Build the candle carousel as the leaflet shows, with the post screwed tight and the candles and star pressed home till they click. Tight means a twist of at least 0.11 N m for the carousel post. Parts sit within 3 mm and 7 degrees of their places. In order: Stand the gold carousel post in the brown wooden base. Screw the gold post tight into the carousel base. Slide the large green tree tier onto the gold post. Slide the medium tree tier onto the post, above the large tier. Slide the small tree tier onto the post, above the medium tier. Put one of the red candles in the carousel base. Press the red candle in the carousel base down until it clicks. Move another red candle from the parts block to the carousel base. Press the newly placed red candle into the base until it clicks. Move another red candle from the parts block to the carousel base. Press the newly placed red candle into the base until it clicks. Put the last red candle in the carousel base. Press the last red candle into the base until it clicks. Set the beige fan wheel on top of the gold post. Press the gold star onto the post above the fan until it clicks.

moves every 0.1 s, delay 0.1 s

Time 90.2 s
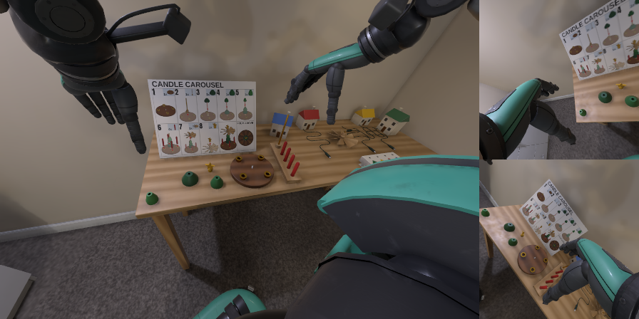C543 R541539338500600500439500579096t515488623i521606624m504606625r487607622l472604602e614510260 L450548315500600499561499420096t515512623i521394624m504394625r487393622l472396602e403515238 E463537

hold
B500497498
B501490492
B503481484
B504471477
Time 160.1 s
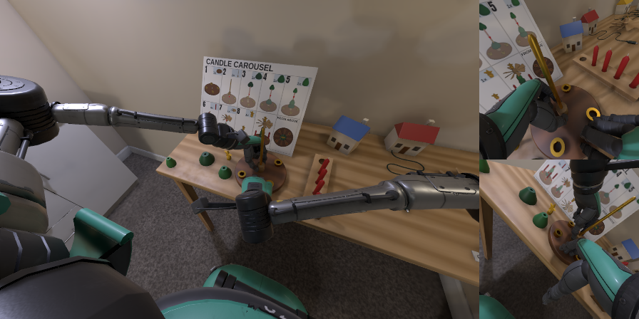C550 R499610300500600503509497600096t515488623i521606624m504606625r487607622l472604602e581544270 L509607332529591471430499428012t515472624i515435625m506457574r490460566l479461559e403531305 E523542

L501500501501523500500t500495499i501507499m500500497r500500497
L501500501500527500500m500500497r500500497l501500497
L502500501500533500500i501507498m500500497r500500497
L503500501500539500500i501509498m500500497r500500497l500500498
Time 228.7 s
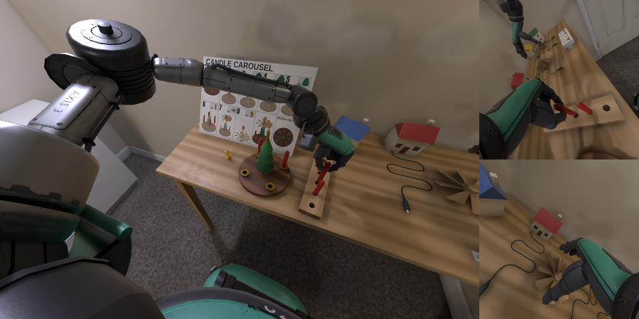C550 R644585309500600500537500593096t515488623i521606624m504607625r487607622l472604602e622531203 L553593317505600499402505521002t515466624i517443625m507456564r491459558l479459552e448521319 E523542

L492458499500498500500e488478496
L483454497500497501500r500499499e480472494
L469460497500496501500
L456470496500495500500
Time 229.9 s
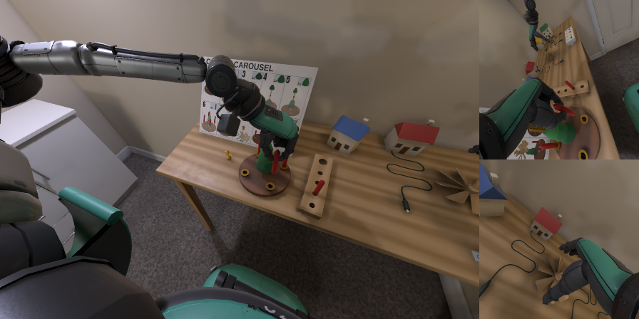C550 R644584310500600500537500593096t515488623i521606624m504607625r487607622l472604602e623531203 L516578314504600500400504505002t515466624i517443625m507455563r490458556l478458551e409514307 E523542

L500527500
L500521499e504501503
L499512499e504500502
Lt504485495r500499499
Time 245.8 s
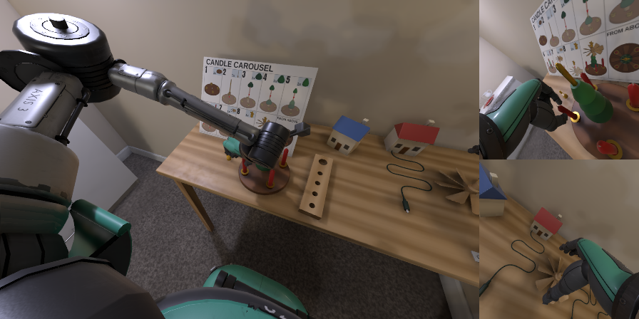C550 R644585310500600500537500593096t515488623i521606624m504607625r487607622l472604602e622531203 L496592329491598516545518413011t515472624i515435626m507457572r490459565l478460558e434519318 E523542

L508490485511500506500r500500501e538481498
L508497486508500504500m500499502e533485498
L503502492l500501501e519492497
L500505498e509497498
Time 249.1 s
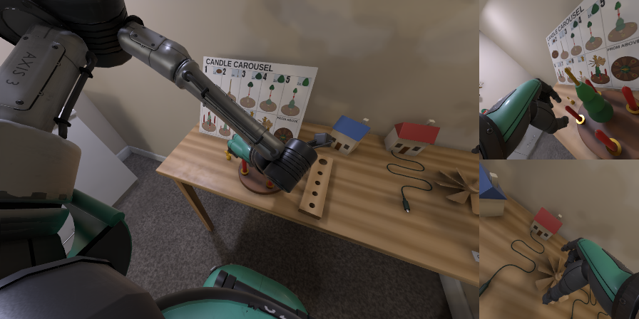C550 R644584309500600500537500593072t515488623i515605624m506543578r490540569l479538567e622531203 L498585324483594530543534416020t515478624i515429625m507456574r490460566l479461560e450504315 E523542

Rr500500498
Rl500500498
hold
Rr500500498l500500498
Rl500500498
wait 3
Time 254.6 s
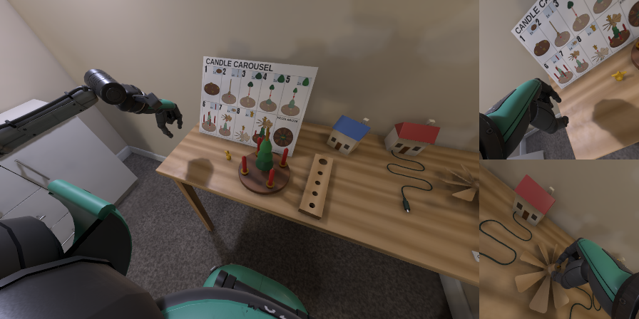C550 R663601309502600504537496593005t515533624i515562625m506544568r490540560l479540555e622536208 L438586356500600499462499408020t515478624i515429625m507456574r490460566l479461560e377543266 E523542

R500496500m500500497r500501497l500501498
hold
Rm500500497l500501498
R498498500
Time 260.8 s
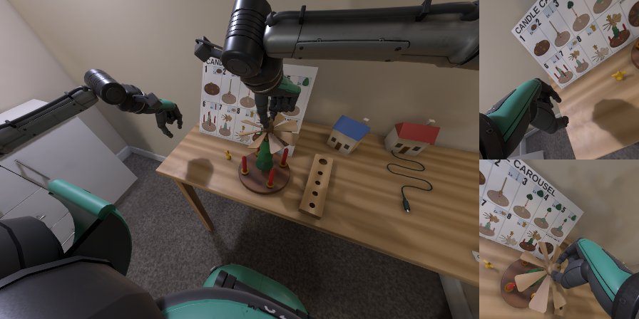C550 R512561331503600502558497582006t515533624i515562625m507545563r490543556l478542551e574512271 L439586356500600499461499408020t515478624i515429625m507456574r490460566l479461560e377543266 E523542

Ri500501500 L544509493502515499500t500499500
R501496499t500499500i500502500e501496498 L552512492502518499500
R502487497500499500500t500499500i500502500e504490496 L556513491502520498500
R506479494500497501500t500497500i500502500 L556513490502520498500
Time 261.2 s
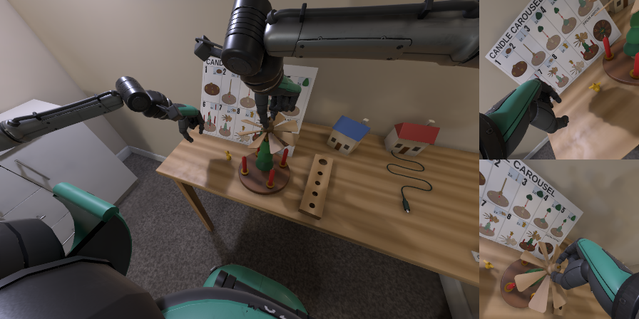C550 R513560331503600502557497582009t515531625i515565625m507545563r490543556l478542551e574512271 L458591353501600501440502420019t515477624i515430625m507456574r490460566l479461560e379537275 E523542

R516477484500491501500t500491500i500508500m500499504r500499502l501498502 L551514491501518498500e519485532
R527477473500486500500t500489500i500509500m500499506r500498506l500499503e521497490 L544515492501515498500e519491529
R534480465499483500500r500499505l501498506e550496467 L529519495501510498500e515496520
R537481462499481501500m500500506r500499503e554496457 L514519498501505499500e509499511
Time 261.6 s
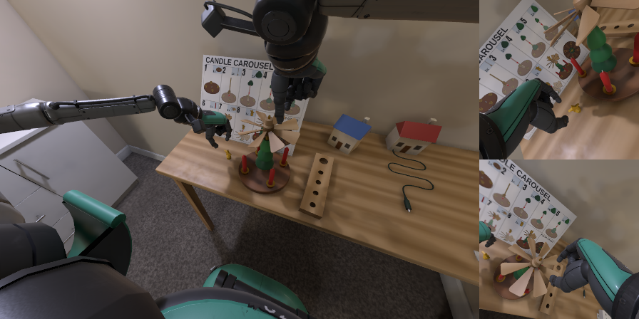C550 R520550323503600502545497589021t515522625i515572626m507544567r490541560l478541553e583508265 L478596349504600502422504437019t515477624i515430625m507456574r490460566l479461560e387529288 E523542

R537482460499481501500m500500506r500500502l500500503e552503453 L505512499
R537483461498481500500r500500502l500500502e548510450
R538483462498480500500r500500502l500500502e542511445 L499500500
R537484462498481500500r500500502
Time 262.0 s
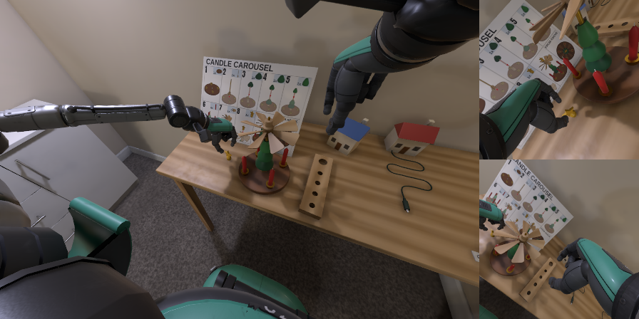C550 R537543306501600502517498598025t515519625i515574626m507544573r490541563l478540558e606509245 L481602349504600503421505439019t515477624i515430625m507456574r490460566l479461560e390530293 E523542

R535484464499482500500r500500502
R531486467498484500500
R525488475498487500500
R518492483499490500500r500499501l500499501
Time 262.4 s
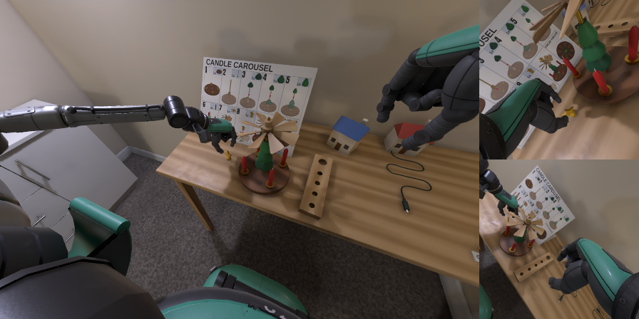C550 R551536292501600501492499600025t515519625i515574626m507544574r490541565l478540559e618516222 L480602349504600503421505439019t515477624i515430625m507456574r490460566l479461560e389530293 E523542

R509496491
hold
hold
hold
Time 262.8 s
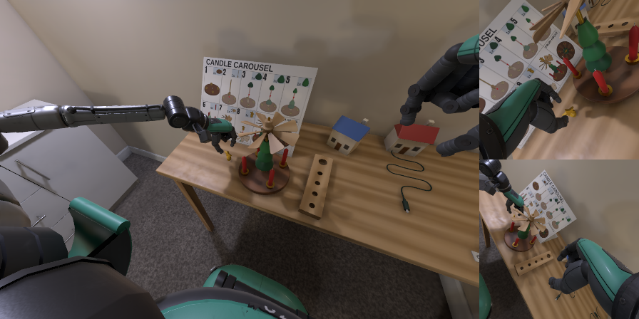C550 R555535288501600501485500599025t515519625i515574626m507544574r490540566l478539560e621518214 L480602349504600503421505439019t515477624i515430625m507456574r490460566l479461560e389530292 E523542

hold
hold
hold
hold
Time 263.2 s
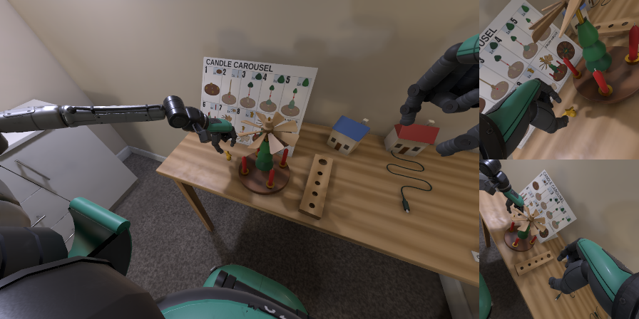C550 R555535288501600500486500599025t515519625i515574626m507544574r490540566l478539560e620518214 L480602349504600503421505439019t515477624i515430625m507456574r490460566l479461560e389530292 E523542

hold
L500502500
L500511500500500499500t500495500i500505500
L501520500
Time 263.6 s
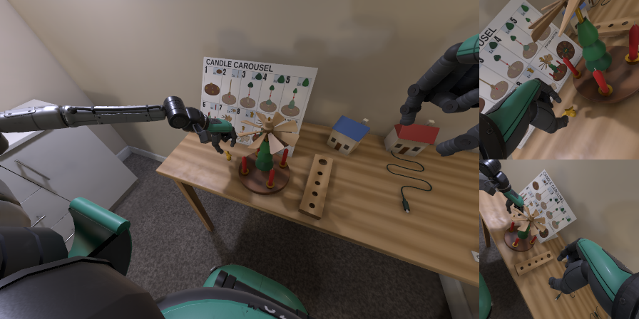C550 R555535288501600500486500599025t515519625i515574626m507544574r490540566l478539560e621518214 L481603349505600503421505439019t515476624i515430625m507456574r490460566l479461560e390530293 E523542

L500521501t500495500i500505500
L500517501t500496500i500505500e502506503
L500510500t500496500i500505500e501507501
Lt500500499i500501500
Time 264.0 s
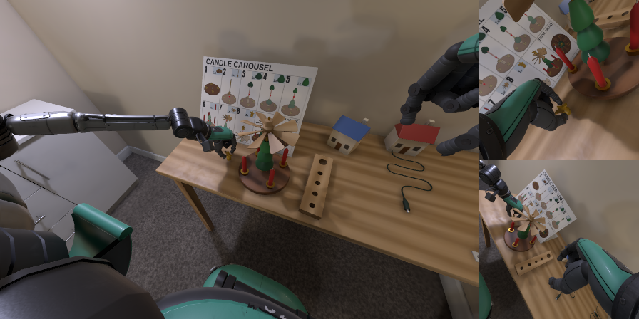C550 R555535288501600500486500599025t515519625i515574626m507544574r490540566l478539560e620518214 L481611349505600503421505439009t515470624i515436626m507456574r490460566l479461560e391531294 E523542

R500499499 Lt501495499i501506499m499500499r500500499l500500499
Lt500499500i500501500m499500500r499500500
Lt500497500i500505499m500500499r500500499
Lt500501501i500501501m500500501r500500501
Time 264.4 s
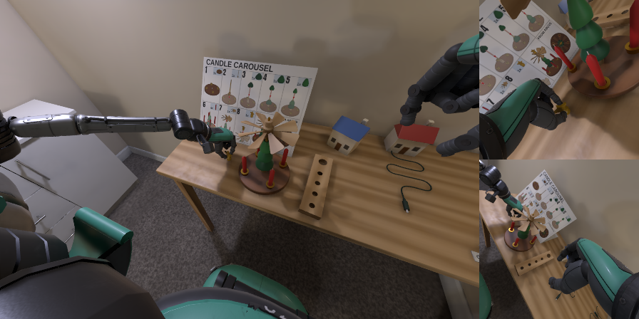C550 R555535288501600500486500599025t515519625i515574626m507544574r490540566l478539560e621518214 L481612349505600503421506439004t515467624i516441625m506456574r490460566l478461559e391533295 E523542

Lt499497500i500504500l501500501
Lt500496500i501504500
Lt500495500i501506500
Lt500496500r500500499
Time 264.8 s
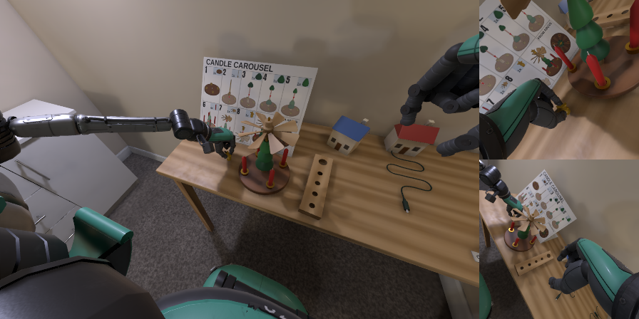C550 R555535288501600500486500599025t515519625i515574626m507544574r490540566l478539560e621518214 L481611349505600503421506439000t515465624i516445625m506456575r490460567l479461560e391533294 E523542

Lt500498499i500503499m500500499
Lt501486495i502514494m500500497r500500497l500499498
Lt503475489i505524487r500500497l500500497
Lt504471486i506528484m500500497r500500497
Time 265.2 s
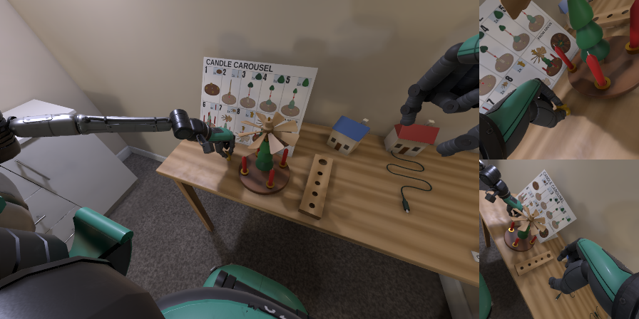C550 R555535288501600500486500599025t515519625i515574626m507544574r490540566l478539560e621518214 L481611349505600503421506439000t515463624i516447625m506456573r490460565l479461559e391533294 E523542

L500499499m500500497r500500497l501500497
L500493499t505471486m500500497r500500497
L500486500m500500497r500500497l501499498
L500482500t505472487m500500497r500500497l500500498
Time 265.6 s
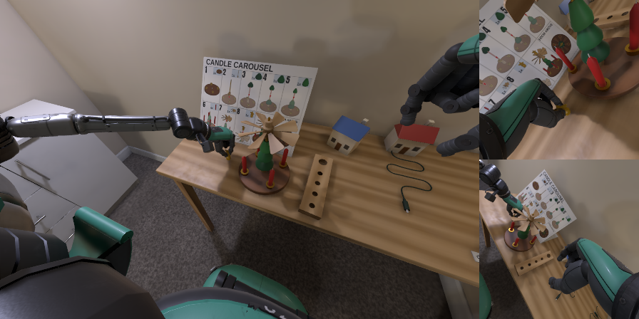C550 R555535288501600500486500599025t515519625i515574626m507544574r490540566l478539560e621518214 L480610349505600503421506439000t514462623i517448625m506456569r490460561l479461555e391533294 E523542

L500483500
L500490500m500500497r500499497l500500498
L500496500
Lm500500497l500499498
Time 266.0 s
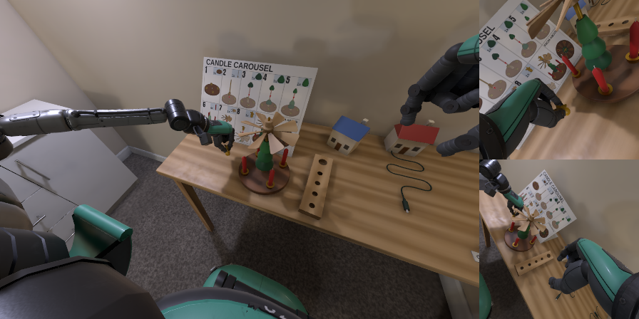C550 R555535288501600500486500599025t515519625i515574626m507544574r490540566l478539560e621518214 L481604349505600503421506439000t514462623i517448625m506456566r490459558l479460553e389532293 E523542

hold
L500498499m500499498r499499499l500499499
L501486499500499500500
L503470499500498500500
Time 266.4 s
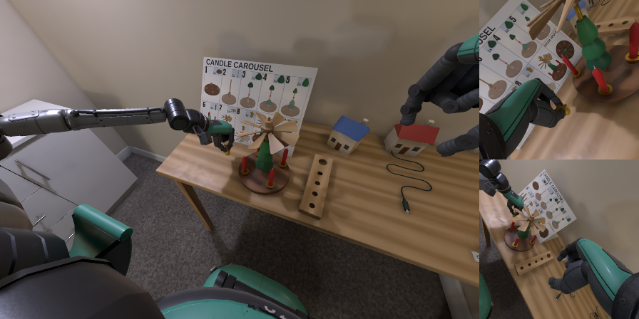C550 R555535288501600500486500599025t515519625i515574626m507544574r490540566l478539560e621518214 L481603349505600503421506439000t514462623i517448625m506455564r490459557l478459552e389532292 E523542

L505455497500498500500m500500499r500499499l500499499
L506446497500497500500
L506442496500497500500
L506441496500497500500
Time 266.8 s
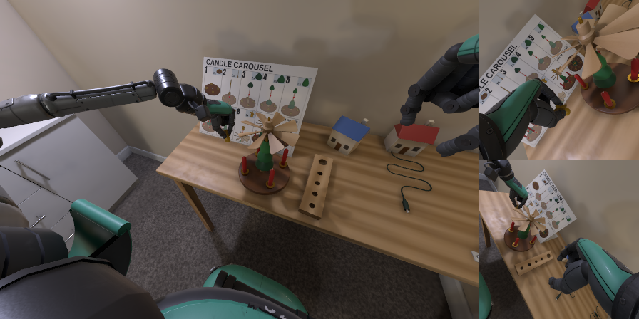C550 R555535288501600500486500599025t515519625i515574626m507544574r490540566l478539560e621518214 L483583348505600503424506436000t514462623i517448625m506455563r490458556l478458551e388530290 E523542

Re499500500 L506441497500497500500e504485504
L506441497500497500500e508482505
L508443495500496500500
L514448492499495500500
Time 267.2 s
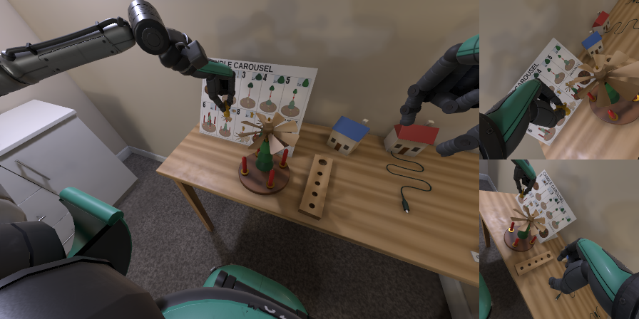C550 R555535288501600500486500599025t515519625i515574626m507544574r490540566l478539560e621518214 L486557347505600504427507432000t514462623i517448625m506455563r490458556l478458551e389523292 E523542

L526461486500491500500t506471487r500499500
L538477480500487500500
L544489476501484500500e533469520
L545497476501483500500e538468519
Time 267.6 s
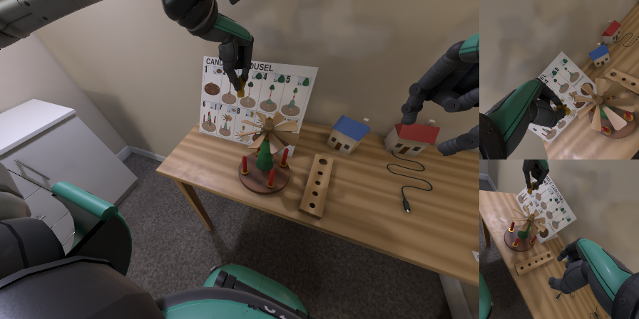C550 R555534288501600500486500599025t515519625i515574626m507544574r490540566l478539560e621518214 L498542340504600505438506421000t515462624i517448625m506455563r490457556l478458551e398514298 E523542

L537504480501485499500e537476516
L525510486500489499500e528486511
Re500498498 L512516493500494499500
L503519498
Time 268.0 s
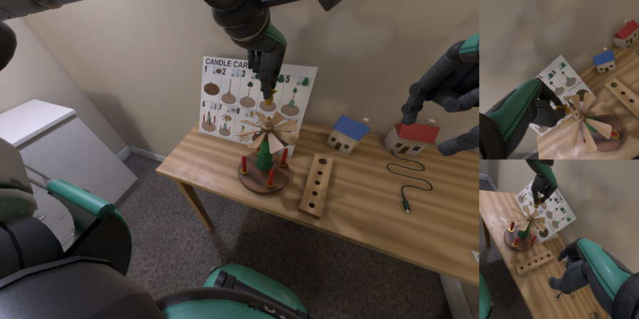C550 R555535288501600500486500599025t515519625i515574626m507544574r490540566l478539560e620518214 L512544333503600507455507411000t515462624i517448625m506455563r490457556l478458551e412503305 E523542

L500513500
L499505500500500500500
hold
hold
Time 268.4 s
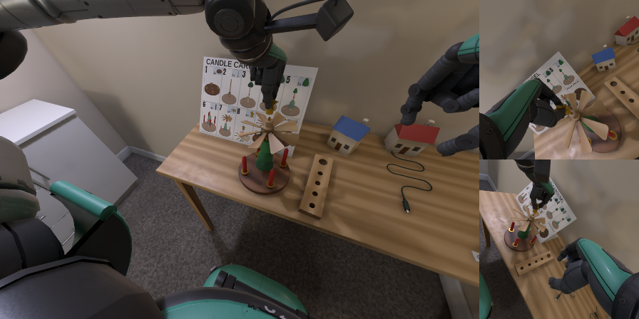C550 R555535288501600500486500599025t515519625i515574626m507544574r490540566l478539560e621518214 L512550333503600507456508411000t515462624i517448625m506455563r490457556l478458551e414504306 E523542

L501503499
L502508499499500501500
L501511500
L500511501
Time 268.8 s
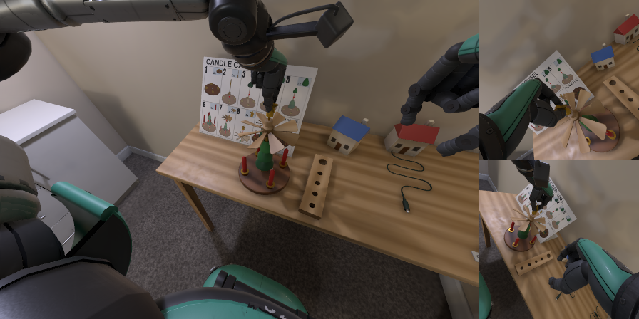C550 R555535288501600500486500599025t515519625i515574626m507544574r490540566l478539560e621518214 L513552333503600506456507411000t515462624i517448625m506455563r490457556l478458551e414505307 E523542

L500512500
L500512499
L500512499
L499515500
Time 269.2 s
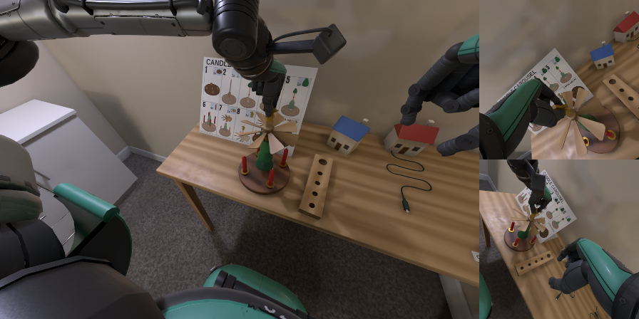C550 R555535288501600500486500599025t515519625i515574626m507544574r490540566l478539560e621518214 L513555333503600507456507411000t514461624i517447625m506455563r490457556l478458551e415506308 E523542

L499515501t505472487i506528485
L499514501
L499508501
L499502501
